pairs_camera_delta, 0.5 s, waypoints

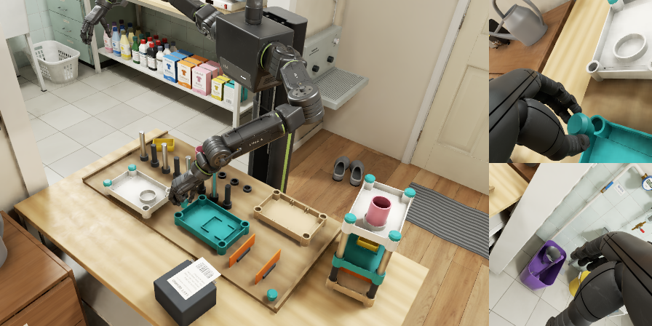R -560 -478 1607, -6 79 61, -61 45 -65, 81, tips 13 -10 103, 18 89 104, 3 90 105, -11 90 102, -24 88 86. L -181 111 1243, -5 79 61, 97 -10 22, 21, tips 12 -22 104, 20 -56 105, 5 -55 105, -8 -35 47, -18 -35 43. Base. Camera 1796, 6 -79 -61

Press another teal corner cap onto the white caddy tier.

R: position x=+0 y=+0 z=+0 rotation rx=-0.1 ry=+0.0 rz=-0.1 | L: position x=-113 y=-10 z=+21 rotation rx=+0.6 ry=-6.9 rz=-5.0 grip=-15 thumb thumb_x=+1 thumb_y=-12 thumb_z=-3 index index_x=-1 index_y=+6 index_z=-1 middle middle_x=+0 middle_y=+6 middle_z=-2 ring ring_x=-1 ring_y=-1 ring_z=-1 little little_x=+0 little_y=+0 little_z=+0 | base forward=+0 left=+0 turn_left=+0.0
